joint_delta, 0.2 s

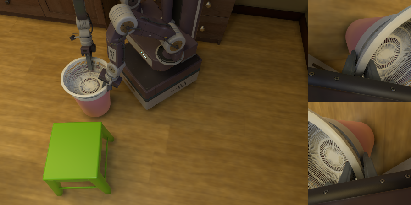R joints 4 43 133 110 20 -77, 389 -125 277, 22 31 -93, -54 -75 -38, 18. L joints -11 43 131 122 18 -74, 388 53 276, 20 -31 -93, 54 -75 37, 18. Torso joints 112. Camera 609 800 1405, -30 -40 -87, -82 58 1

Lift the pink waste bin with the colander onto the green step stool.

R501508497506505478482 L502506497504507481482 T512
